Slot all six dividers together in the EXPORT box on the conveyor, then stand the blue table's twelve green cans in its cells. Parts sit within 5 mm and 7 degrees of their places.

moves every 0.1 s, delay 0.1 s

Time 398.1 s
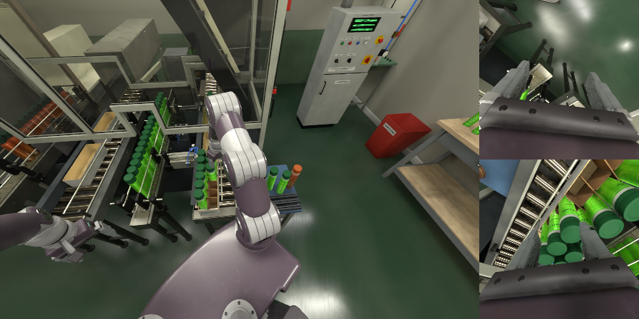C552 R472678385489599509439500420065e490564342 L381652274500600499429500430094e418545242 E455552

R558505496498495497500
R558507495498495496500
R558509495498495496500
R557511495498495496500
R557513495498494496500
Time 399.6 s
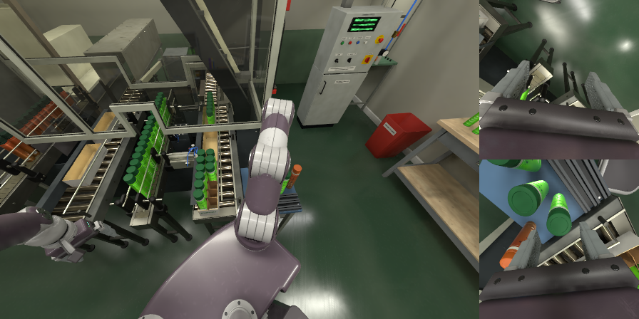C552 R538691381500600500458500409065e529572349 L380651274500600499429500430094e417545242 E455552

R501503498500500500500
R501508498
R501515499
R501521499
R500524498
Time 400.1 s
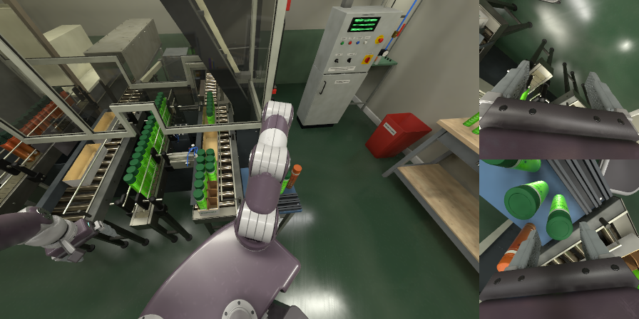C552 R538695381500600500458500409065e530576350 L380651274500600499429500430094e417545242 E455552

R500524499
R500518498
R500511498
R500504498
hold
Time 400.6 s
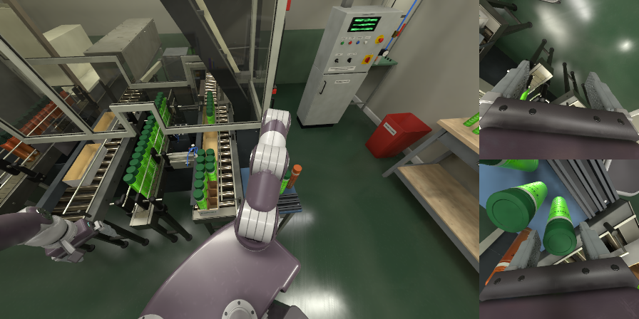C552 R538706381500600500458500409065e531585353 L380651274500600499429500430094e417545242 E455552

hold
R500499499500500500460
R500499499500500500460
R500499498500500500460
R500499498500500500490
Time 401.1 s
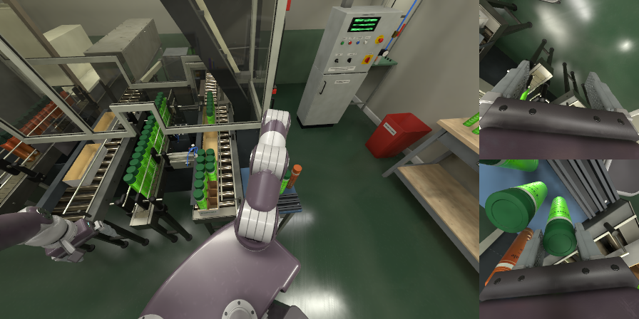C552 R538707381500600500458500409051e531585354 L380652274500600499429500430094e417545242 E455552

R500499498500500500490
R500499498500500500490
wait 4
R500492499
R500483499
R500468499
R500456498
R500447499500501500500
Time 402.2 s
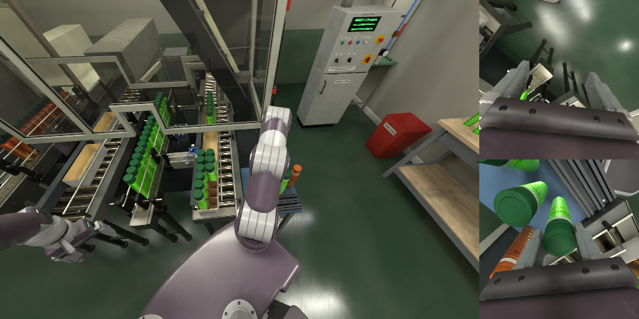C552 R538700380500600500458500409051e530580351 L380651274500600499429500430094e417545242 E455552

R500443499500502500500
R499442499500503500500
R495443499500504500500
R485450498500505500500
R472460495500505500500
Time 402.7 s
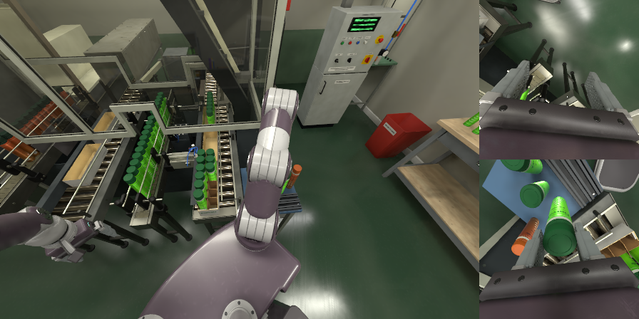C552 R537672381501600500454500411051e527559340 L380651274500600499429500430094e417545242 E455552

R458475493500505500500
R448487492500505501500
R444495490500505501500
R444497490500505500500
R444498491500505500500
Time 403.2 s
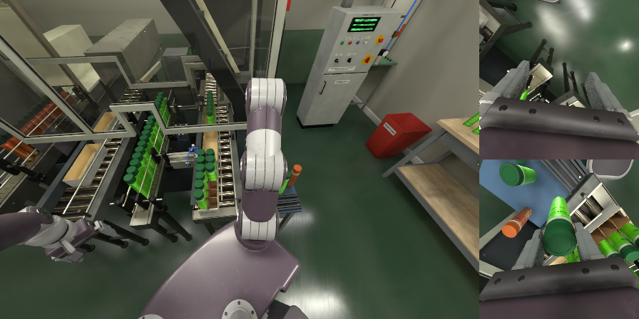C552 R516661378501600500446500416051e514550333 L380652274500600499429500430094e417545242 E455552

R444498491500504501500
R444498490500504501500
R444498490500504501500
R447499491500504501500
R452499493500504501500
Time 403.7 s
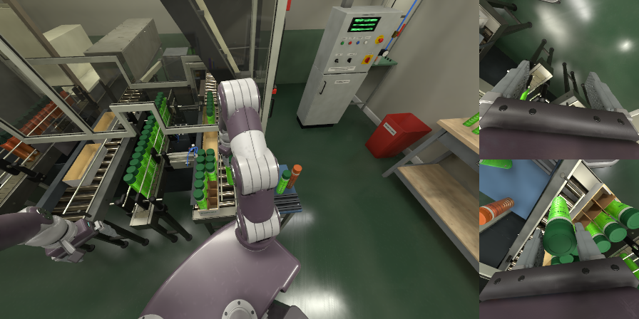C552 R487661374501600500439500420051e499550331 L381652274500600499429500430094e418545242 E455552

R464498494500503501500
R478498496
R490498498
hold
hold
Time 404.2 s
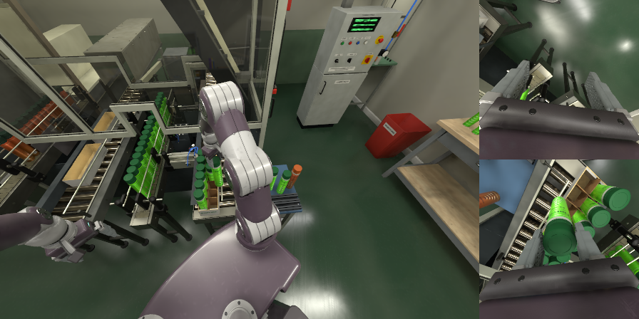C552 R471661372500600500436500423051e491552330 L381652274500600499429500430094e418545242 E455552

hold
R500505499500501500500
R499511500
R495515499
R491514499
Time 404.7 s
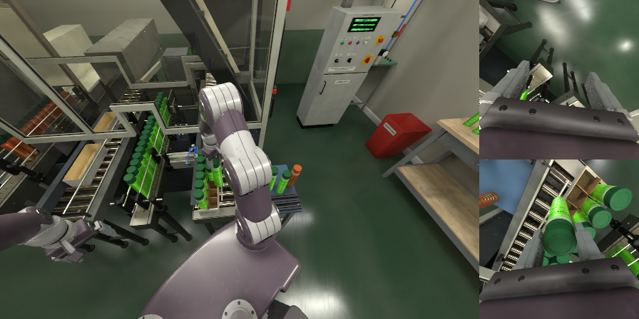C552 R470663372500600499435500424051e490553331 L381652274500600499429500430094e418545242 E455552

R485509497
R480503497
R479500497
R483500497
R491504498
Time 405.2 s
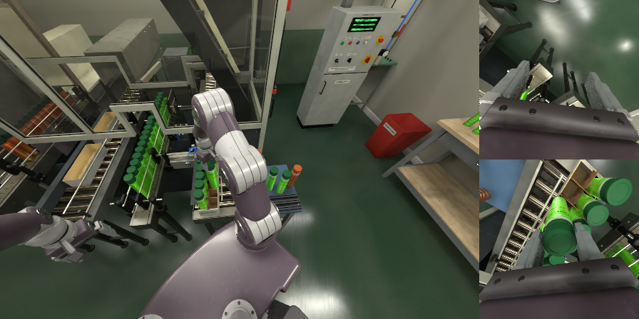C552 R462668371500600499435500424051e484557333 L381652274500600499429500430094e418545242 E455552

R497509498
R500512499
R501513499
R502517500
R502524500
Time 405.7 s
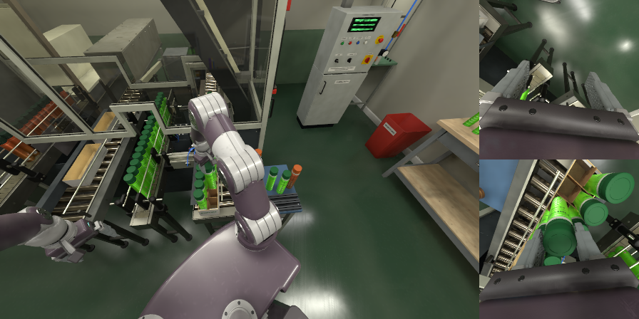C552 R459674371500600499435500424051e482561335 L381651274500600499429500430094e418545242 E455552

R502530500
R502532500
R502526499
R502518498
R501511498
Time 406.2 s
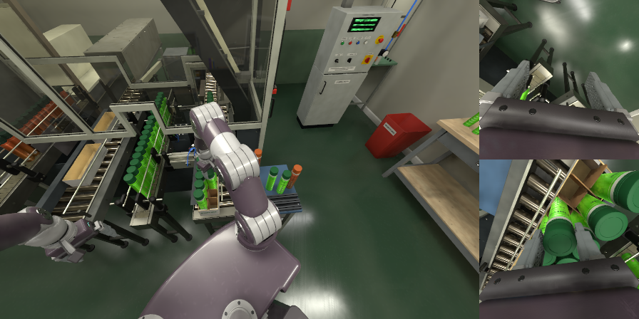C552 R460689372500600499436499424051e479572340 L381652274500600499429500430094e418545242 E455552

R501508499
hold
hold
hold
R501500499500500500510
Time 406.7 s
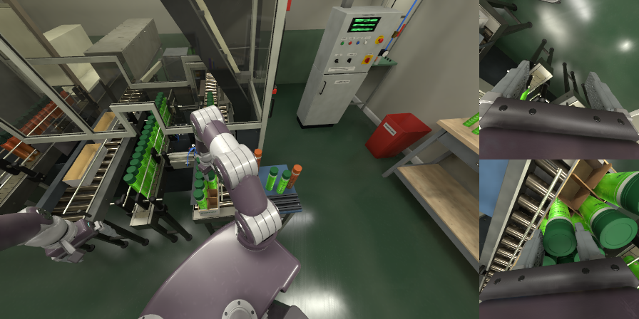C552 R460693372500600499436499424051e478575342 L381652274500600499429500430094e418545242 E455552

R501500499500500500508
hold
hold
R500496499
R500490499
